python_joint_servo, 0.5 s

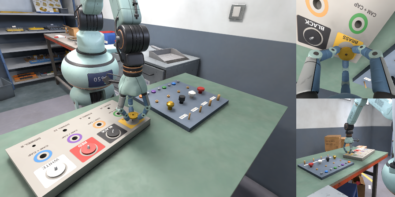R joints 7 39 97 1 37 -107, 509 -64 58, 1 -1 -100, -16 99 -1, 33, tips 0 -23 147, 22 13 146, -22 12 146. Torso joints 282. Base. Camera 922 -316 383, -70 53 -47, 59 81 4
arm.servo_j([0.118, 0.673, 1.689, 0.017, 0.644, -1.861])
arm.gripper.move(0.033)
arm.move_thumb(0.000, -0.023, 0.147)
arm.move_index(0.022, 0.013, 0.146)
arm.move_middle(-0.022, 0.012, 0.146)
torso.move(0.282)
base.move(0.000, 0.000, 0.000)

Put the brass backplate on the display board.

arm.servo_j([0.122, 0.683, 1.689, 0.017, 0.633, -1.865])
arm.gripper.move(0.018)
arm.move_thumb(0.000, -0.014, 0.143)
arm.move_index(0.011, 0.006, 0.142)
arm.move_middle(-0.012, 0.007, 0.142)
